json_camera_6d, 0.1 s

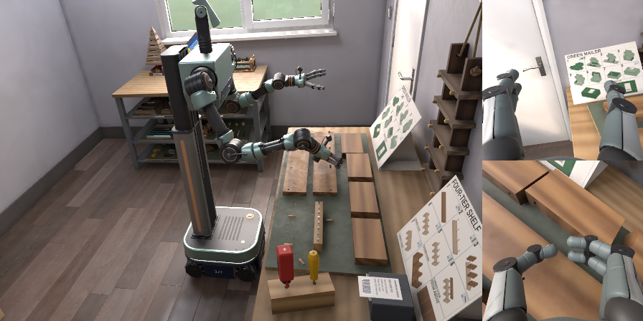R 428 15 1696, 73 45 51, 45 24 -86, 13, tips 0 -15 129, 12 14 130, -12 15 130. L 435 -431 2017, 97 2 -24, -19 71 -68, 126, tips 0 75 145, 12 -74 147, -12 -74 147. Base. Camera 1784, -10 -86 -51
{"right": {"position": [0.428, 0.015, 1.696], "rotation": [0.507, -0.861, 0.029, 0.452, 0.237, -0.860], "gripper": 0.013, "thumb": [0.000, -0.015, 0.129], "index": [0.012, 0.014, 0.130], "middle": [-0.012, 0.015, 0.130]}, "left": {"position": [0.435, -0.431, 2.017], "rotation": [-0.160, -0.708, -0.688, -0.185, 0.706, -0.684], "gripper": 0.126, "thumb": [0.000, 0.075, 0.145], "index": [0.012, -0.074, 0.147], "middle": [-0.012, -0.074, 0.147]}, "base": [0.000, 0.000, 0.000]}

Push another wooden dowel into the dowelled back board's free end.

{"right": {"position": [0.429, 0.022, 1.701], "rotation": [0.508, -0.861, 0.033, 0.460, 0.239, -0.855], "gripper": 0.013, "thumb": [0.000, -0.015, 0.129], "index": [0.012, 0.014, 0.130], "middle": [-0.012, 0.015, 0.130]}, "left": {"position": [0.434, -0.431, 2.016], "rotation": [-0.161, -0.708, -0.688, -0.185, 0.706, -0.684], "gripper": 0.126, "thumb": [0.000, 0.075, 0.145], "index": [0.012, -0.074, 0.147], "middle": [-0.012, -0.074, 0.147]}, "base": [0.000, 0.000, 0.000]}
